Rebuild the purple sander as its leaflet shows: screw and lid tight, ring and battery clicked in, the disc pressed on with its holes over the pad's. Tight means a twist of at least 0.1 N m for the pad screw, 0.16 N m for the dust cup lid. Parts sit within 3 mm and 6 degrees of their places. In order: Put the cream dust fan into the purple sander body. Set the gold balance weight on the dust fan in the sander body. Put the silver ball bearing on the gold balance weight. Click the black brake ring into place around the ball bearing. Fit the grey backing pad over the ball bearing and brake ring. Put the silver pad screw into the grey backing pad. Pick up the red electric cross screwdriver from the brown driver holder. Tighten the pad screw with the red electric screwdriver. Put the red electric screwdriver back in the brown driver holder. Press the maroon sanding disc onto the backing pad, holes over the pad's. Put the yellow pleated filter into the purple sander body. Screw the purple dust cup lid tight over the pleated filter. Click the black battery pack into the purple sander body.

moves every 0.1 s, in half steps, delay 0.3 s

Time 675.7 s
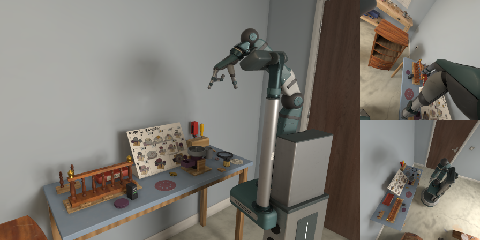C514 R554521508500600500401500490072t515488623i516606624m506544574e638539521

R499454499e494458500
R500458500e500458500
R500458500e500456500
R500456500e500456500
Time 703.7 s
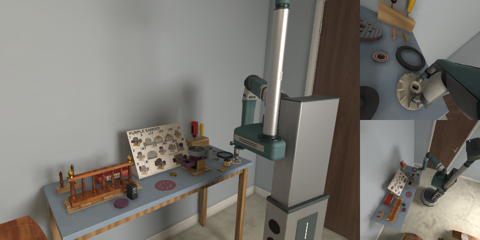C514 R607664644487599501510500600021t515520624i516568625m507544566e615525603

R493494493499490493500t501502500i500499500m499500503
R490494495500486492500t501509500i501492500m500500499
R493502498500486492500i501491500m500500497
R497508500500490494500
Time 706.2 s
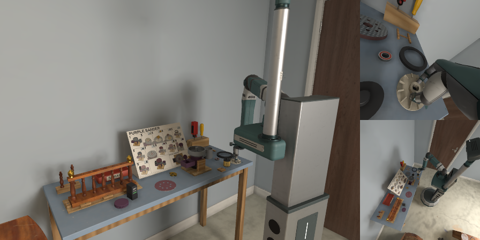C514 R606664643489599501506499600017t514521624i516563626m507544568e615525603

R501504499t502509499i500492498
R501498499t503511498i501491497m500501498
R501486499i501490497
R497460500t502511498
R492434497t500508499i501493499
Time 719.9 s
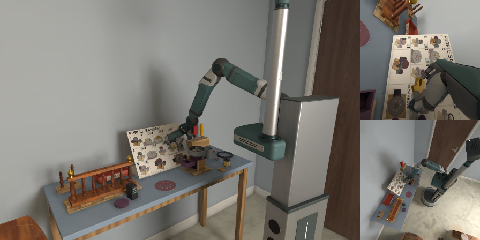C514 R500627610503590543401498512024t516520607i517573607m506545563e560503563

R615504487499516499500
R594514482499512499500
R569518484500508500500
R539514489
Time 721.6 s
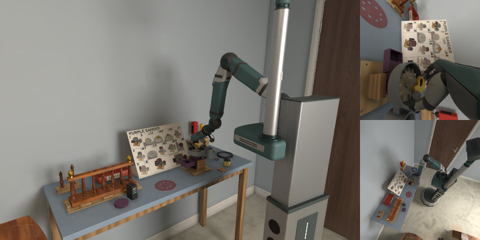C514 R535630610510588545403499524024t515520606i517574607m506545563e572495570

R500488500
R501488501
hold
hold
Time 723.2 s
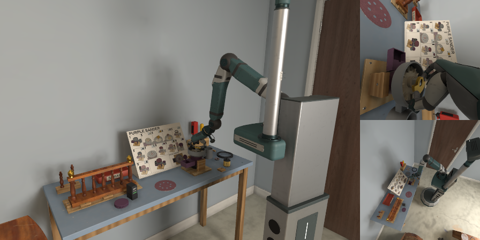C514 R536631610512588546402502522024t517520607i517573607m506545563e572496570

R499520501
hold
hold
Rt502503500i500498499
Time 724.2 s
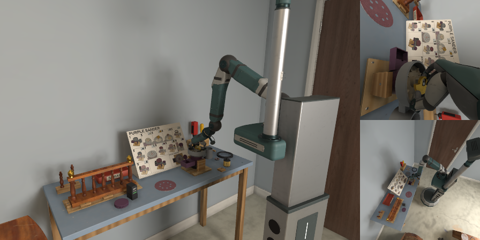C514 R536634609512588545402502522022t515521605i517571607m506545563e571498571

hold
Ri500501500
R501498499t500501499
R501488499t500502498
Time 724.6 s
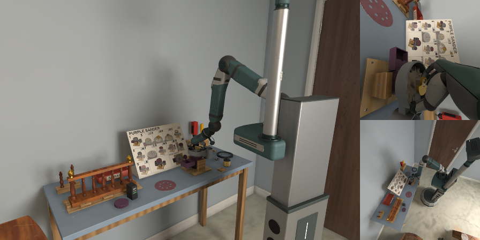C514 R535634610512588545402502522029t513516608i516575607m506545563e570499571

R500474500
R500456500t501500499i500502501m500499503
R500442500m500499507
R501432499t502498501m500498507
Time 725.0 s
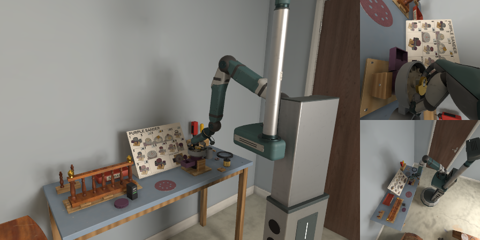C514 R535634610511588546402501522029t514516608i516576607m506545563e570498571

R500432500m500500506
R501456501i500501500m500500505
hold
hold
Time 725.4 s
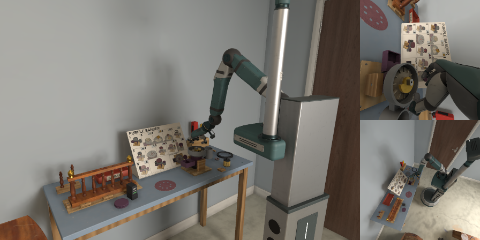C514 R535622610511588546402501522029t515516607i516578608m506543569e575489566

hold
R519498518499508501500
R538498539494518503500t500502500i500497499
R558510561491530505500t500502499i500498500
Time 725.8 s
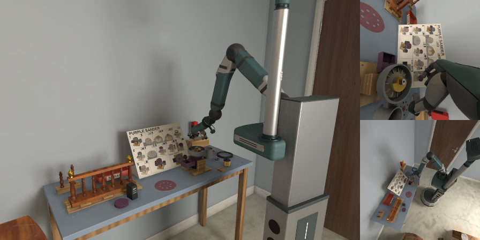C514 R535617610512588545402501522031t516515608i516579608m506543574e578484563

R571524576490536507500i500498499
R578536580488540508500i500499500
R578542580487542509500
R575550577485544511500
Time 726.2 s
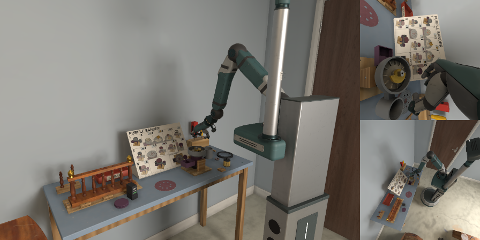C514 R544618618516591539407500537028t516517607i516577608m506543574e583486570

R574556576487542512500
R572564570489540512500i500501500
R569572567489538512500
R561584558491534511500
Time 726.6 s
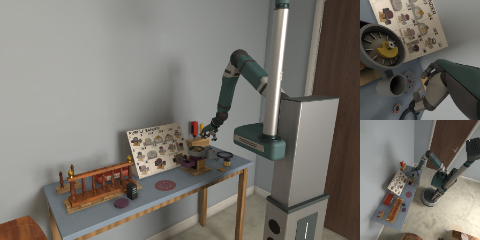C514 R558626632519595526420499560027t516517607i516576607m506543574e588492579

R549590548492530510500
R534584531494520508500
R518568516496512504500
R508540506
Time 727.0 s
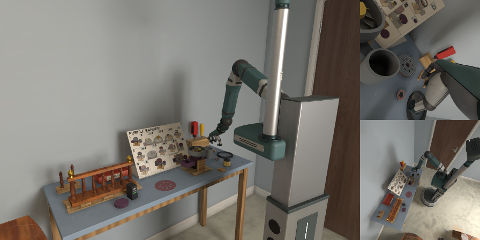C514 R571641646516598513439499580028t516517607i516577607m506543574e593506591

R503514500501502501500
R500500500
hold
R500504500
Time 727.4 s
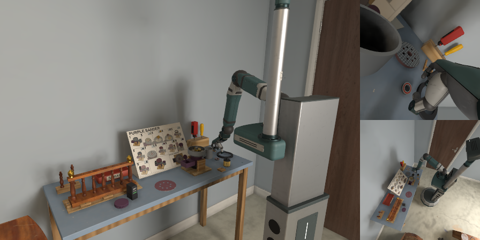C514 R575655650514599508448501586028t516517607i516577607m506543574e595519597

R500524500
R500546500
R500552500
R500546500
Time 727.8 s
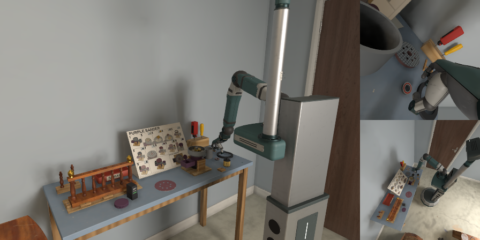C514 R575656650513599508449500586028t516517607i516577607m506543574e595519597

R500538500
R500530500
R500518500
hold
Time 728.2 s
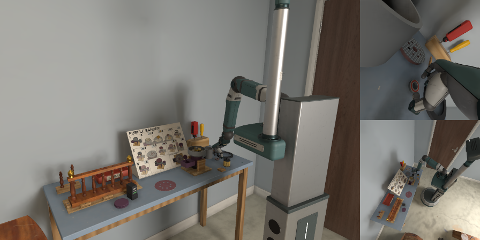C514 R575665650514599508449500586028t516517607i516577607m506543574e594528599

hold
Rt501506499i500495500
hold
Rt501504500i501495500
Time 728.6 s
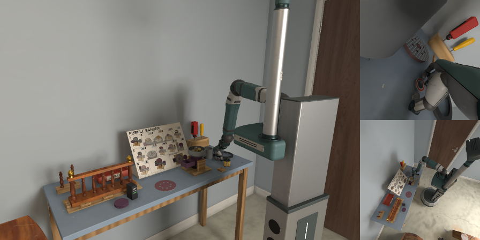C514 R575669650513599509449500586028t516517607i516577607m506543574e594532600

Ri500495500
Rt500501500i500495500
Ri501495500
Rt500500499i500499500
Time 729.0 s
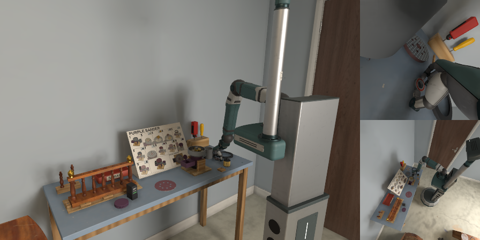C514 R575669650513599509449500586020t517522606i517571607m506543574e594532600

Rt500502499i500498499m500500498
Rt500504499m500500497
Rt501505499i501496498m500500497
Rm500500497
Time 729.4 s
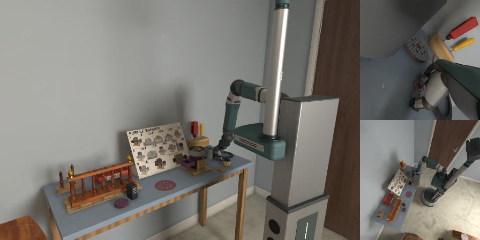C514 R575669650513599509449500586018t517522606i517568608m506543574e594532600

Rt500504499i501495498m500500497
Rm500500497
Rm500500497
hold
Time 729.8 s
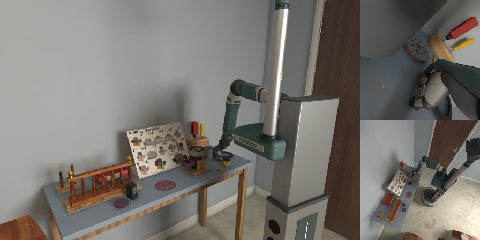C514 R575669650513599509449500586017t517524606i517569607m506543570e594532600

R500498500m500500497
R500492500
R500482500
R499458499m500501498
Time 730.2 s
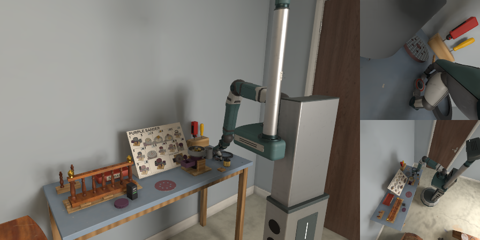C514 R575669650513599509449500586017t517524607i517569607m506543566e594532600

R496436496500498500500
R488412487500496500500
R478398479500494500500
R468394467499492499500
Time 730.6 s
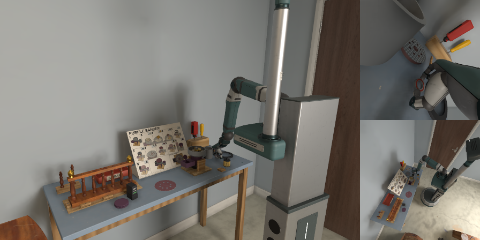C514 R575663650513599509449499586017t517524607i517568607m506544564e594528599

R460400458499488499500
R449410449500486500500
R439420442500484500500
R432432434499482501500
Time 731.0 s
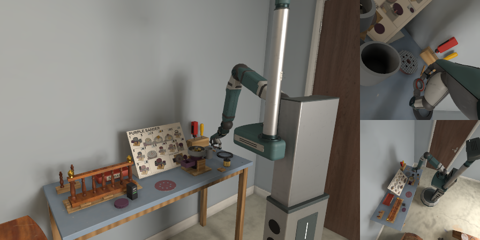C514 R570643644513599509444499583017t517524607i517568607m506544563e593509593

R427440428499478499500
R422454422499476499500
R418468421500476500500
R415486418499476501500
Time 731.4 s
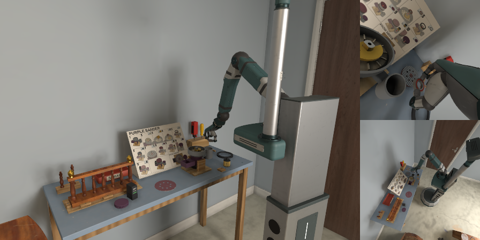C514 R558627632512599511434499576017t517524607i517568607m506544563e589494581

R418502421499476501500
R437524436500480500500
R460538458500488500500
R480530481499494501500
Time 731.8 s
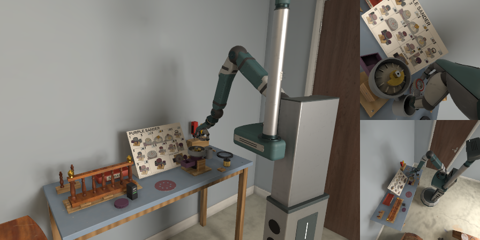C514 R541621616510599513422499563017t517524607i517568607m506544563e583487570

R490512492
hold
hold
R499512501497500497500
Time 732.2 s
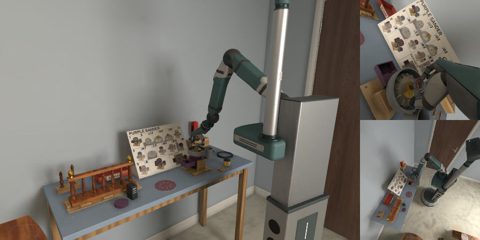C514 R534627609509599514417499556017t517524607i517568607m506544563e575491568

R497522503496500496500
R497524503
R499518501
R501510499
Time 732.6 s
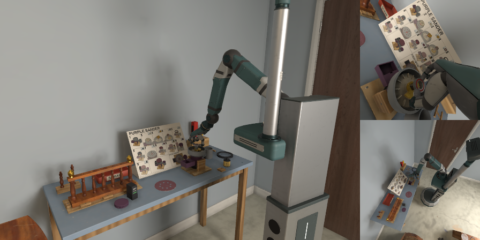C514 R534628609510599513417501556017t517524607i517568607m506544563e575491568

R501504501
hold
R500500500
hold
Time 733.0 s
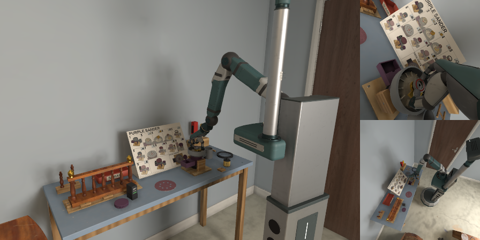C514 R534632609510599512417502556017t517524607i517568607m506544563e573495570

R500506500
R501512501
R501510501
hold
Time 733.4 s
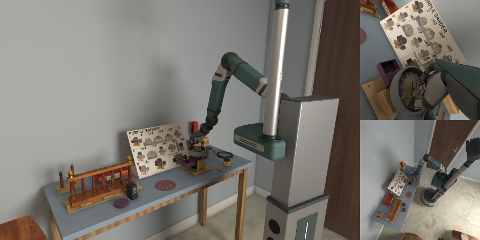C514 R534632609510599512417502556017t517524607i517568607m506544563e573495570

R500500500
hold
Rt500503499i500496499
Rt500501500i500499500
Rt500499500i500501500
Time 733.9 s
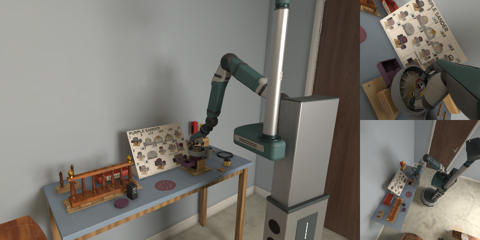C514 R534633609510599512417502556017t517524607i517568607m506544563e573496571

Rt500496500i500503500
Rt499494500i500505500
Rt499494500i499506500m500499505
Rt499497500m500500506
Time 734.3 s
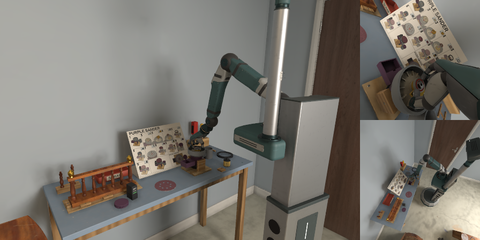C514 R534633609510599512417502556019t517523607i517570608m506544563e573496571

Rm500500506
R500498500t500501500m500500506
R500490500m500499505
R500478500
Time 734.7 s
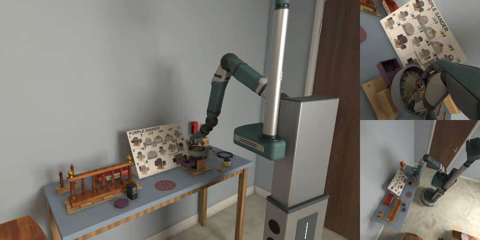C514 R534633609510599512417502556028t516517607i516576608m506544568e573496571

R500462500m500500502
R500448500
R500440500
R500440500
